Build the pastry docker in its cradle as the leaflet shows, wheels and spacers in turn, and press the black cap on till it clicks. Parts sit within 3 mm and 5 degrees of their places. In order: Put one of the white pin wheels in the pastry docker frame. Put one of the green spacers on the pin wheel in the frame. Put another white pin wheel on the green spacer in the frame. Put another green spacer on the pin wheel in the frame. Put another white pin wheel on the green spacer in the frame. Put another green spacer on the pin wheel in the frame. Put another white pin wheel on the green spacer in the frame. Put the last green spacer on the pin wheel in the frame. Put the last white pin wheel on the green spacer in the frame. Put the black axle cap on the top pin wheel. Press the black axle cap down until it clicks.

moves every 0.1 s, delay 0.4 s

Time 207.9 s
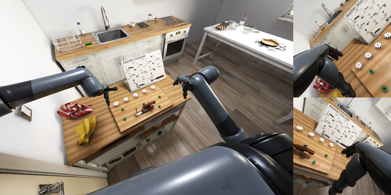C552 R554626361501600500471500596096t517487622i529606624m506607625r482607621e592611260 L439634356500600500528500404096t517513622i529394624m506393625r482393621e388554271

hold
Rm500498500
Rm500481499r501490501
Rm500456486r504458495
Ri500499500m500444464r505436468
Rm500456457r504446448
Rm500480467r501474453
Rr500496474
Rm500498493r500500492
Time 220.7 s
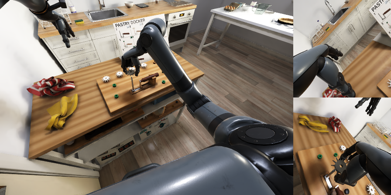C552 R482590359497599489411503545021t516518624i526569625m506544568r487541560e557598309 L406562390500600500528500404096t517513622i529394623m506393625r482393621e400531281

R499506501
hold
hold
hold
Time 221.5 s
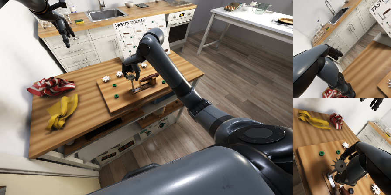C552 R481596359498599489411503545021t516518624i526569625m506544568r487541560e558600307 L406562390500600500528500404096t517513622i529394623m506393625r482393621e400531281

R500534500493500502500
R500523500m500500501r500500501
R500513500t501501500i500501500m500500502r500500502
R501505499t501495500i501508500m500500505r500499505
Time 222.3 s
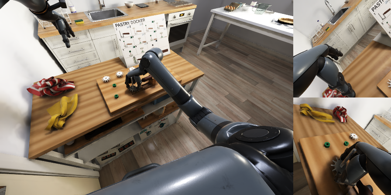C552 R482617358495597477410505544022t516518624i526570625m506544569r487541561e560607299 L406562390500600500528500404096t517513622i529394623m506393625r482393621e400531281

hold
hold
hold
hold
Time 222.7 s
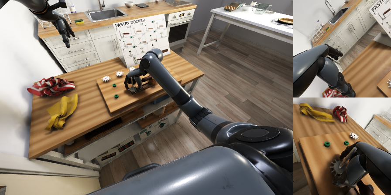C552 R482617358495597477410505544038t517509624i527584625m506543574r487540567e560607299 L406562390500600500528500404096t517513622i529394623m506393625r482393621e400531281

R500491500
R500479500t500503500i500498500
R500466500t500508500i499492500
R500458500t500512500i499489500
R499450499i499489500
R497450497t500507500i499494500
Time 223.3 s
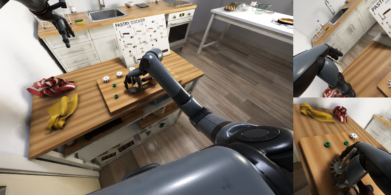C552 R482616358495597477410505544039t517508624i527585625m506544575r487540567e560606300 L406562390500600500528500404096t517513622i529394623m506393625r482393621e400531281

R485462489500500501500t500501500i500497500
R473480480t500501500
R466504475501500501500i499496499
R466524475501500502500t500501500i500499500
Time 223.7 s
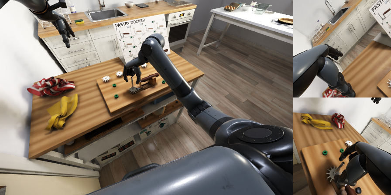C552 R482599358494597477410505544024t517518624i526574625m506544575r487540567e558601306 L406562390500600500528500404096t517513622i529394623m506393625r482393621e400531281

R472537480t500501500
R480542485
R489537492501500501500i500501500
R496526496
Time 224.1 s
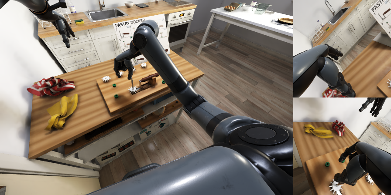C552 R472590351493597478410504544020t517520624i526571625m506544575r487540567e552598309 L406562390500600500528500404096t517513622i529394623m506393625r482393621e400531281

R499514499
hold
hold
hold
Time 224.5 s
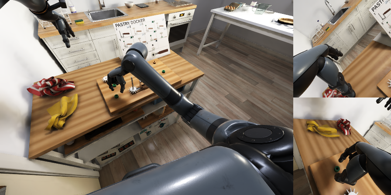C552 R462605345492597479410502544019t517521624i526571625m506544575r487540567e551605302 L406562390500600500528500404096t517513622i529394623m506393625r482393621e400531281

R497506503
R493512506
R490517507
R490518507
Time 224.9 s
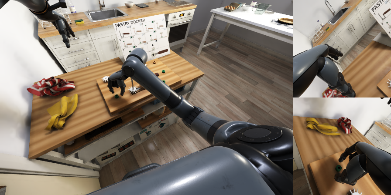C552 R462609345491597479410501544020t517521624i526571625m506544575r487540567e552606301 L406562390500600500528500404096t517513622i529394623m506393625r482393621e400531281

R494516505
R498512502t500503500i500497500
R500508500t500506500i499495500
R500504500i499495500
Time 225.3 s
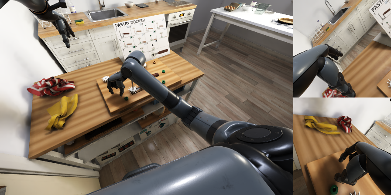C552 R460614347491597479410501544020t517521624i526571625m506544575r487540567e551607301 L406562390500600500528500404096t517513622i529394623m506393625r482393621e400531281

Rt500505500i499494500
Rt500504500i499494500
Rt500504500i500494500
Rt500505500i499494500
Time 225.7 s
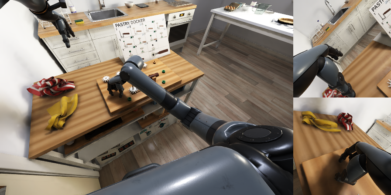C552 R458619348491597479410501544016t517523624i526569625m506544575r487540567e550607300 L406562390500600500528500404096t517513622i529394623m506393625r482393621e400531281

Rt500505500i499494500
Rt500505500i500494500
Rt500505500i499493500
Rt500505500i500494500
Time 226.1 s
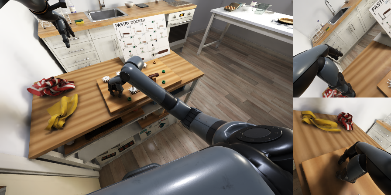C552 R458619349491597479410501544007t517529624i525562625m506544575r487540567e550607300 L406562390500600500528500404096t517513622i529394623m506393625r482393621e400531281

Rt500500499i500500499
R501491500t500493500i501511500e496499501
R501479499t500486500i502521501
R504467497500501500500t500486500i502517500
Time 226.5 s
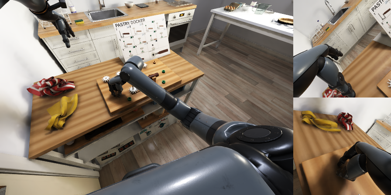C552 R458619349491597479410501544000t517535624i524555626m506544575r487540567e550607300 L406562390500600500528500404096t517513622i529394623m506393625r482393621e400531281

R510461494500503500500
R512469493500509500500
R511484494499515500500
R511493494499518499500
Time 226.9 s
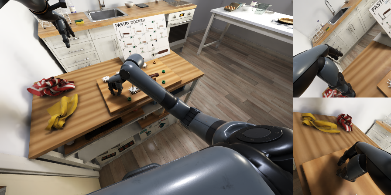C552 R458615348491597479410501544005t517531624i525562626m506544575r487540567e549607300 L406562390500600500528500404096t517513622i529394623m506393625r482393621e400531281

R511495493500519499500
R512498492500519500500
R514499492500519500500
R515500491500519499500
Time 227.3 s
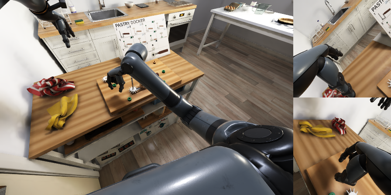C552 R462603346488597480417501555019t517522623i526571625m506544575r487540567e550606301 L406562390500600500528500404096t517513622i529394623m506393625r482393621e400531281

R515501491500519499500
R514503491500519500500
R514503491500519500500
R512504492500518500500
